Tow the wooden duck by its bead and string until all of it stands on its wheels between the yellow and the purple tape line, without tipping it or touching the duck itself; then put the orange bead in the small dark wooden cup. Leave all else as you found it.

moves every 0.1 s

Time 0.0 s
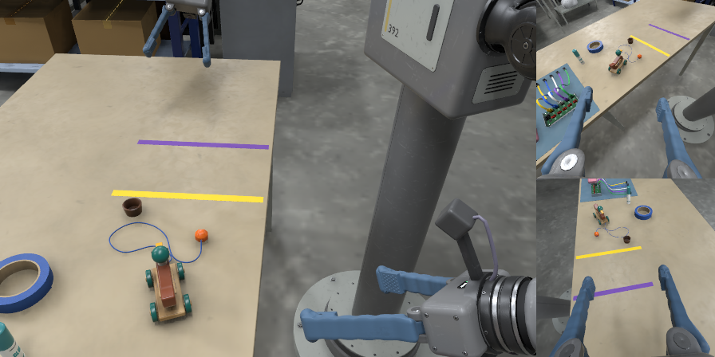C539 R448609488483568429401489513124e517575595 L524609326438561549574525563124e633604328

R500500500500500500492
R501501497
R503503491500500500485
R506506480501501499500
R510509467501501498477
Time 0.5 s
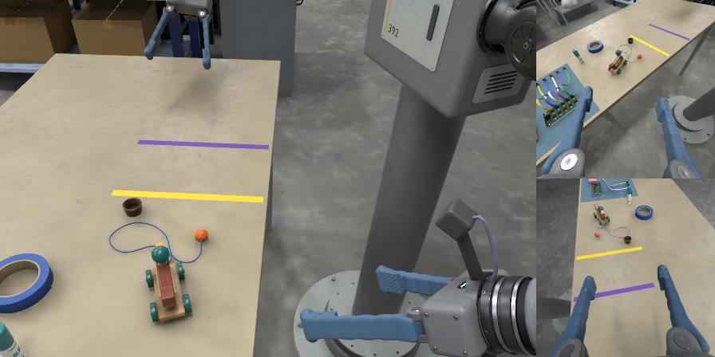C539 R449610486483568429401489513111e516577593 L524609326438561549574525563124e633604328

R513511454501502498500
R516514444501502498493
R517515439502502498500
R518516437502502497492
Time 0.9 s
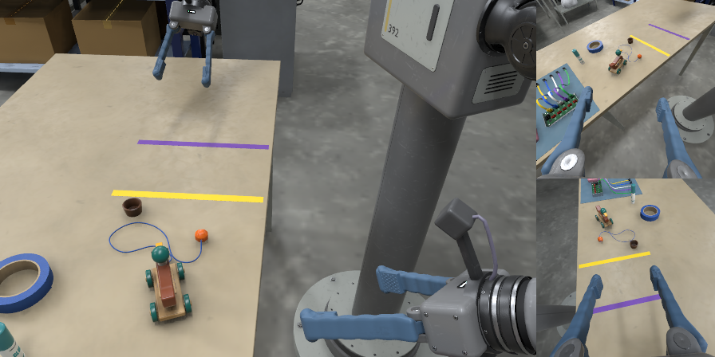C539 R454614470484570430401492515094e507589584 L524609326438561549574525562124e633604328

R518515436502503497500
R519516436502503497493
R519516436502503498500
R519516437502502498492
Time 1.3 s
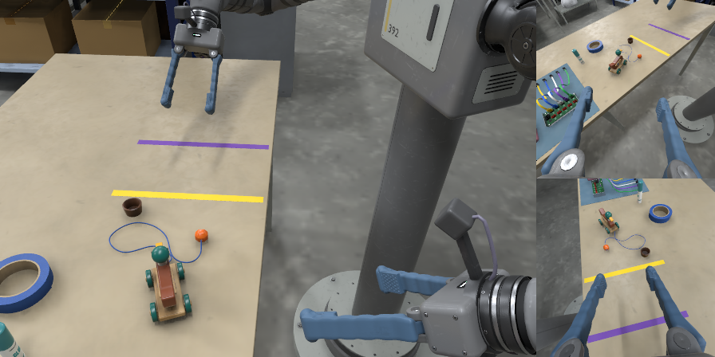C539 R459620449484572433402495518079e497599567 L524609326438561549574525562124e633603328

R518517437502502498500
R517518438502503498493
R517522438502503498500e486523439
R516525439501503498492
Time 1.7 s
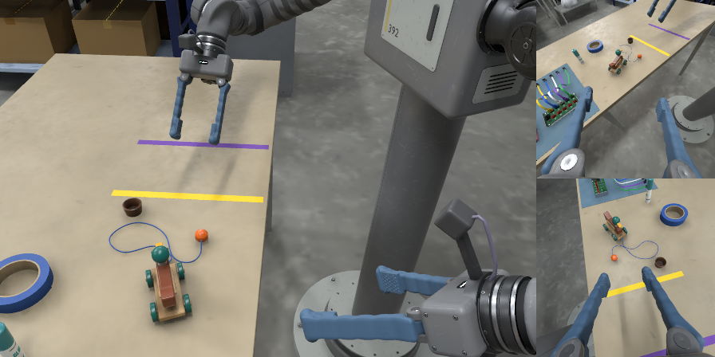C539 R465626428484574435402497520064e490606548 L524609326438561549574525562124e633603328

R514531442501503497500
R511536445
R508540453501502498500
R504541461
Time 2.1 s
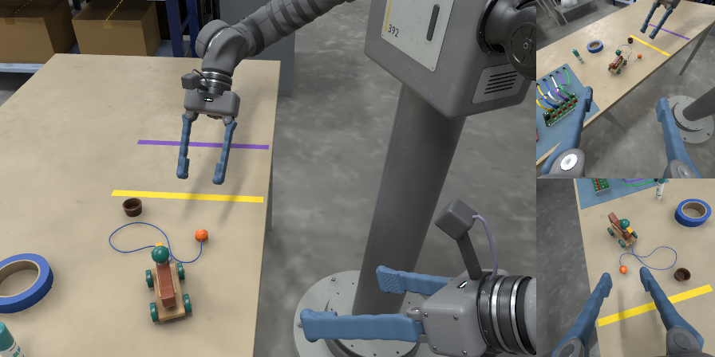C539 R469637410485576436403500523056e489613530 L524609326438561549574525562124e633603328

R502535473501501499500
R500527483
R499517491
hold
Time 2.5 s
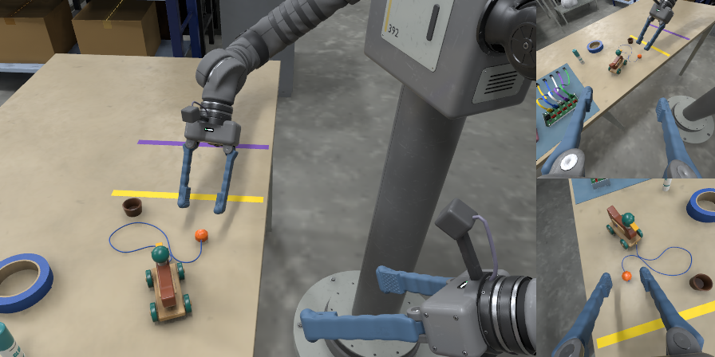C539 R469646403485576437403500523056e491618524 L524609326438561549574525563124e633604328

hold
hold
hold
R499505497
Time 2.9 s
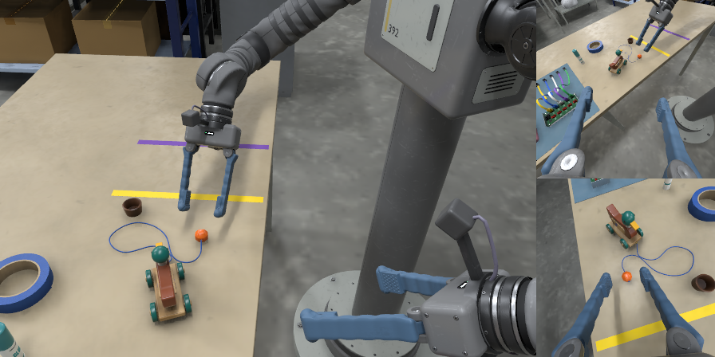C539 R469647402485576437403500523056e491618523 L524609326438561549574525563124e633604328

R499511494
R498519490500500501500
R497524488
R497525488
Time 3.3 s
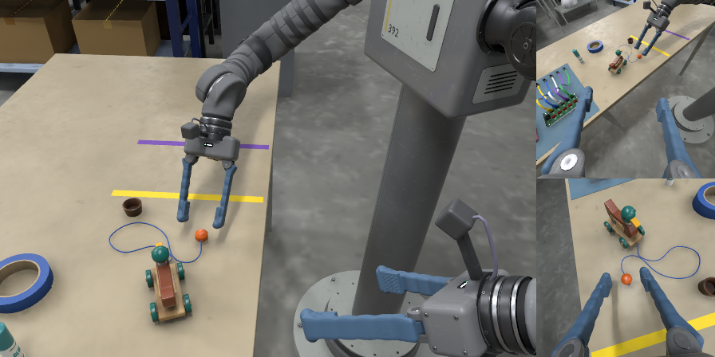C539 R468653399485576437403500523056e493620521 L524609326438561549574525563124e633604328

R498523489
R498518493
R499512495
hold
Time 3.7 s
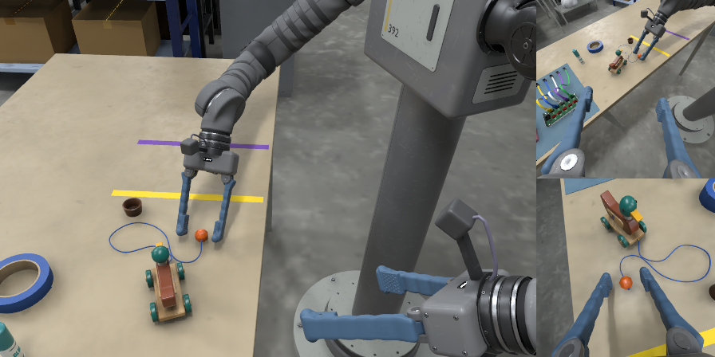C539 R468659397485576437403500523056e495622519 L524609326438561549574525563124e633604328

R500503499
hold
R500501500500501500462
hold
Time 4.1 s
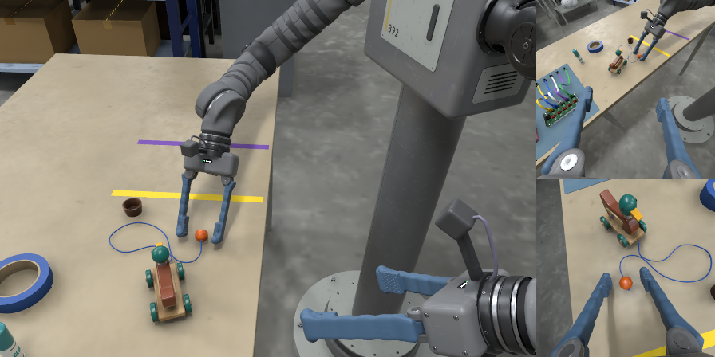C539 R468659397484576437403499524056e495623518 L524609326438561549574525563124e633604328

hold
hold
hold
hold
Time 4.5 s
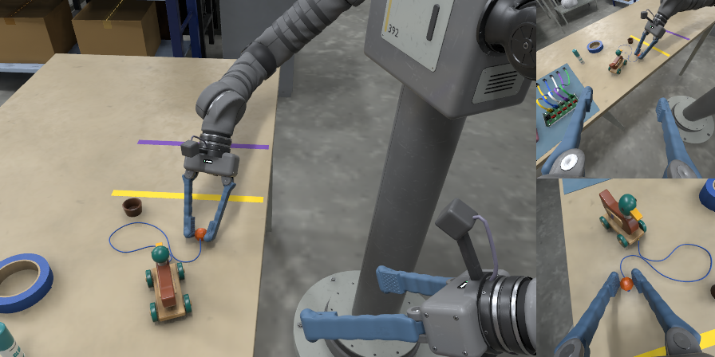C539 R468659397484576437403499524024e495623518 L524609326438561549574525563124e633604328

hold
hold
R500500500500500500493
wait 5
R500494501500501500500
R500487504500503500500
R498476512501507500500e489487509
R496467522501511499500e479474517
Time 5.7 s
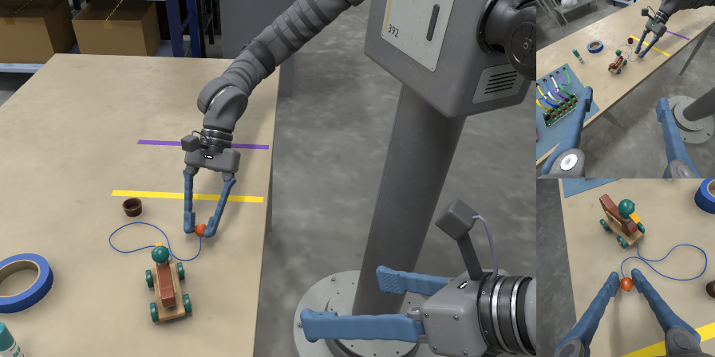C539 R468656398482576438404499527024e494622519 L524609326438561549574525563124e633604328

R494460536502515499500e473464528
R491458548503517498500e472456537
R490461558503519498500e477457542
R489464564503519498500e482456546
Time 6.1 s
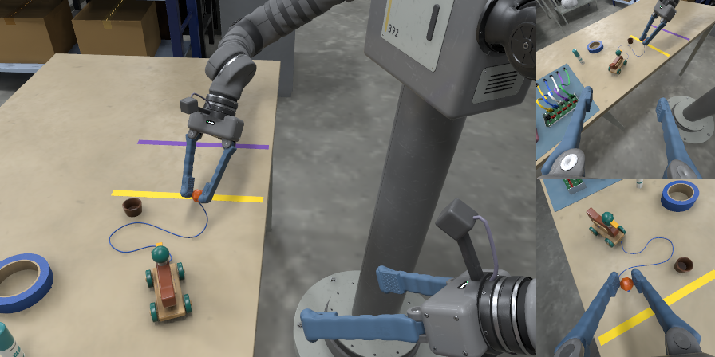C539 R465643411472577443410500544024e486609530 L524609326438561549574525563124e633604328

R490469567503520498500e488457548
R490471569503520497500e493459548
R490474570503520497500e499463548
R489476571503520497500
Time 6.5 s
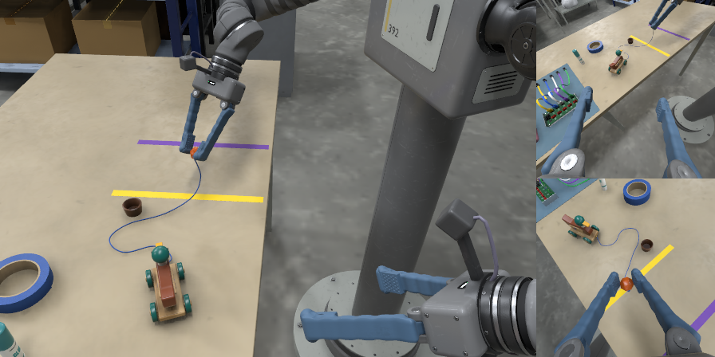C539 R462633433462580453422500563024e483597546 L524609326438561549574525563124e633604328

R489478572503520497500
R489479572503520497500
R490481573503520497500
R490481573503520497500
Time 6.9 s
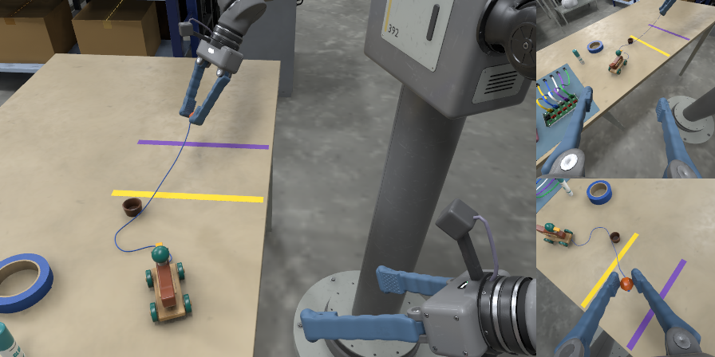C539 R459626457455582464438501578024e488588562 L524609326438561549574525563124e633604328

R491482573503521497500
R492482573502521497500
R492482574502521497500
R493482574502520497500
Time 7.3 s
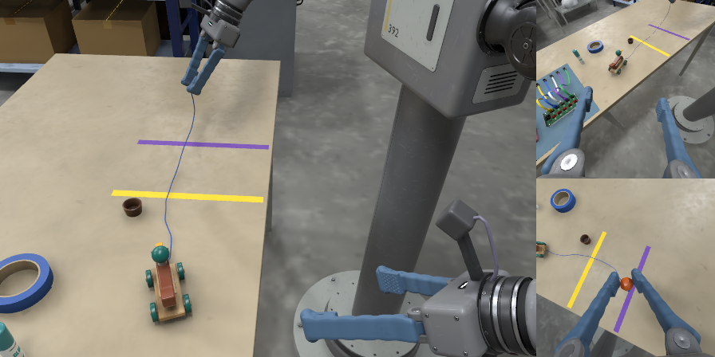C539 R456620480451584476458501591024e497579578 L524609326438561549574525563124e633604328

R493483574502519498500
R493485573501517500500
R492489574500516501500
R490492574500516502500
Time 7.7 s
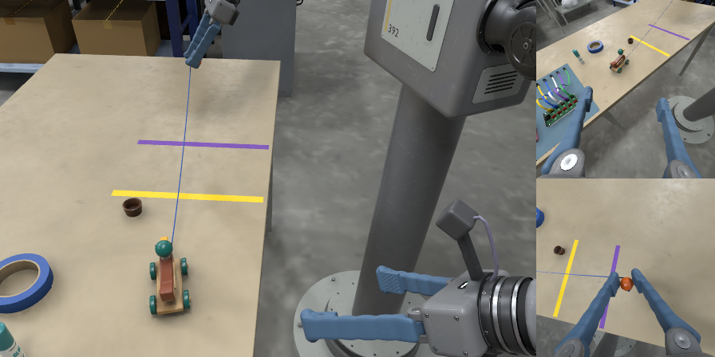C539 R454616501449585486475500597024e511568592 L524609326438561549574525563124e633604328

R489496574500515503500
R488498574500515503500
R487500574500515504500
R487501574500515504500e549465515
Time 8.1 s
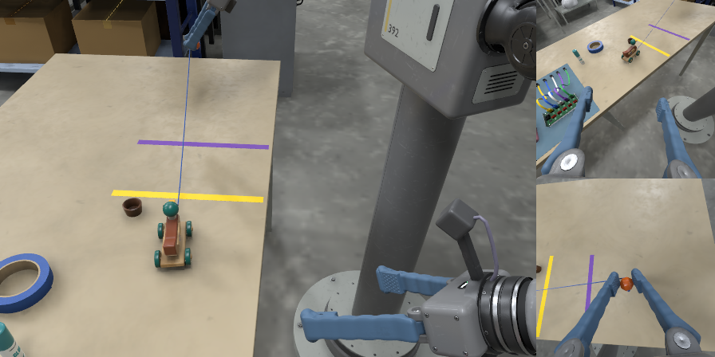C539 R450614525445583495492500600024e529554602 L524609326438561549574525563124e633604328

R486502574500515504500
R486503574500515503500
R486503575501515503500
R487503574501515503500
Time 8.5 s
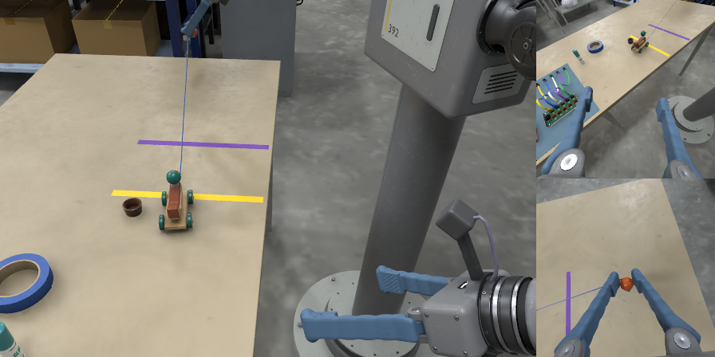C539 R445615552441581506511500599024e542545605 L524609326438561549574525563124e633604328

R488502571501514504500
R489502566501513503500
R490501559501512503500
R491501551501510503500
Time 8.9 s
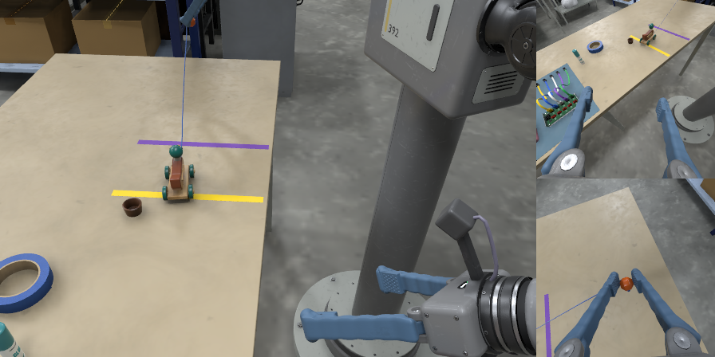C539 R441616574440579515525500597024e549541605 L524609326438561549574525563124e633604328

R493500542501509502500
R495500533501507502500
R496500524501505501500
R498500516
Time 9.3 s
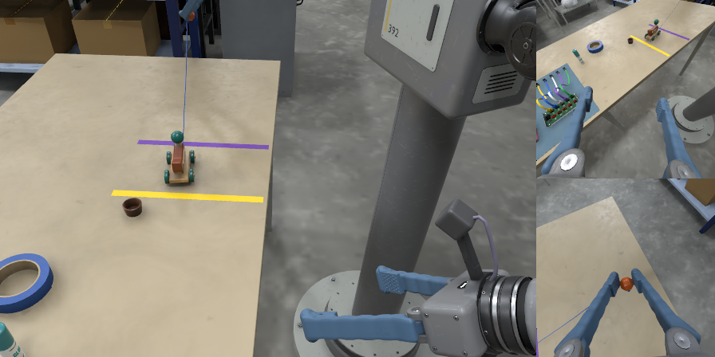C539 R439616586440577521533500594024e551540605 L524609326438561549574525563124e633604328

R498499509
R499500504500501500500
hold
hold
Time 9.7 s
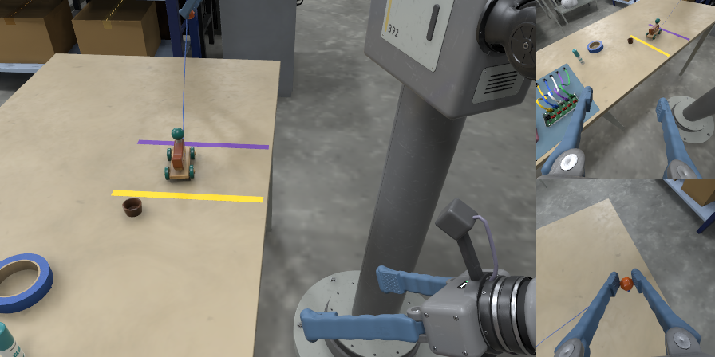C539 R439616589440577522535500594024e551540605 L524609326438561549574525563124e633604328

hold
hold
hold
hold
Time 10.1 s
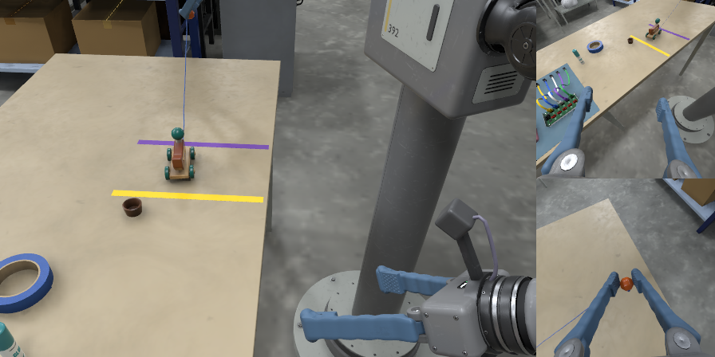C539 R439616589440577522535500594024e551540605 L524609326438561549574525563124e633604328

hold
hold
R499500495500499500500
R498501488500497500500
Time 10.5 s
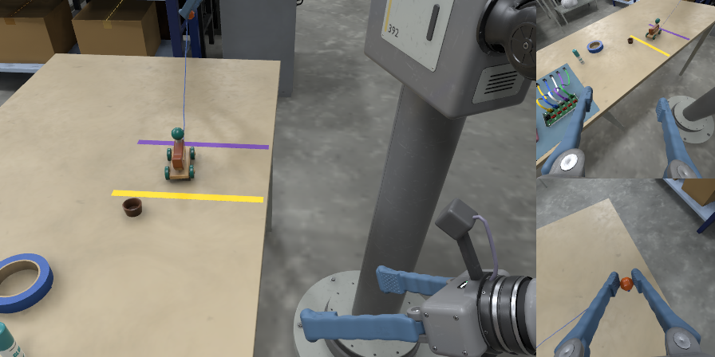C539 R439616588440577522535500594024e551540605 L524609326438561549574525563124e633604328

R496502474500494500500
R494503462500492499500
R491504448500489499500e479515499
R490506438499487498500e473520498
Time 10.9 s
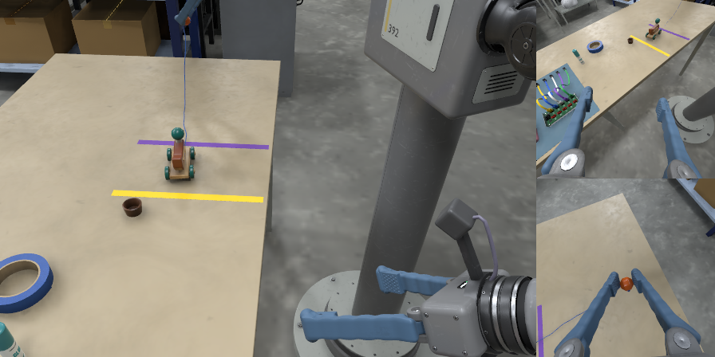C539 R437617575439578516525500597024e547542605 L524609326438561549574525563124e633604328

R488506432499485499500
R488506429499484499500
R488506428500484499500
R488506428500484498500
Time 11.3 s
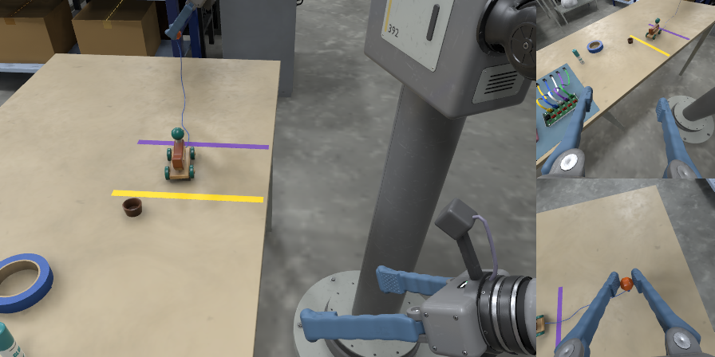C539 R433619552438579505508500600024e536550604 L524609326438561549574525562124e633604328

R489506428500484498500
R489506428499484499500
R489506428499484499500
R489506428499484499500
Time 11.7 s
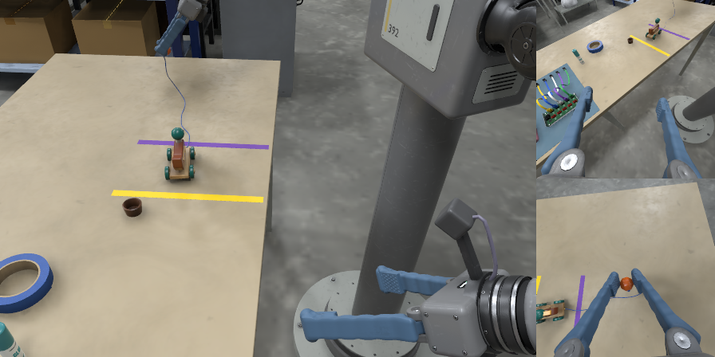C539 R429621532440580495492500600024e522561599 L524609326438561549574525562124e633604328

R488506428500484499500
R488506428500484499500
R489506428500484499500
R489506428501484499500e457525461
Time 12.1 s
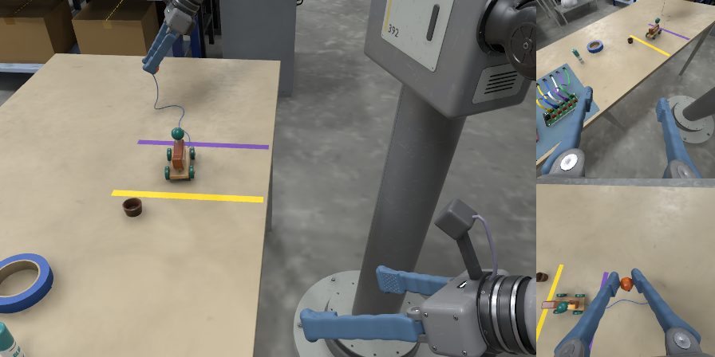C539 R425623509443581485475500597024e507572589 L524609326438561549574525562124e633603328

R490506429501484499500
R491506428501484499500
R493508429500485499500
R495509428500485499500
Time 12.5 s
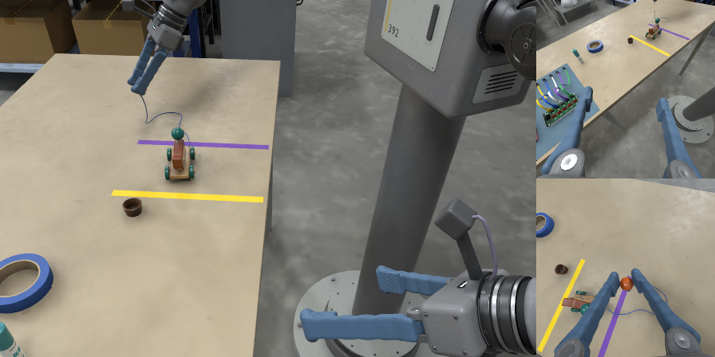C539 R422626482448582475456500590024e494579575 L524609326438561549574525562124e633603328

R497510428500484499500
R500512428500484499500
R502513429500484499500
R505514429501484499500
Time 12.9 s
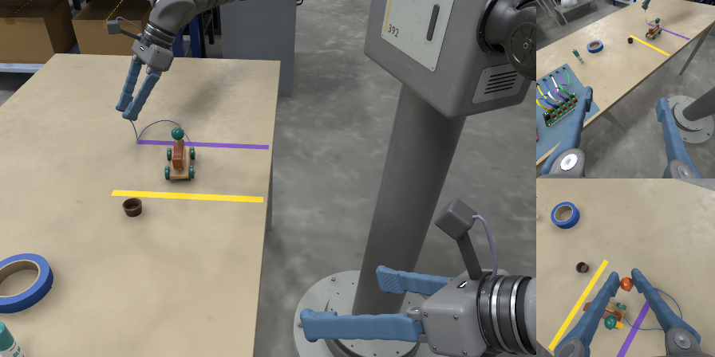C539 R422630459455583467441500581024e485584559 L524609326438561549574525562124e633603328

R507516430501484499500
R509518431501484499500
R511521432501485500500
R512524435500485500500
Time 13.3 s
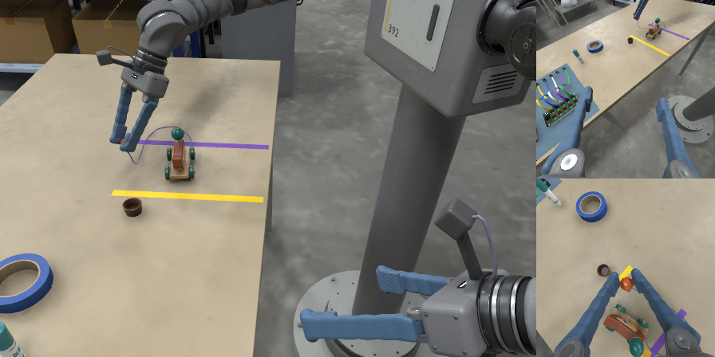C539 R424635439462584461429500570024e479588542 L524609326438561549574525562124e633603328

R511527441500486500500
R510530449500487499500
R507531461500490499500
R506530471500492500500
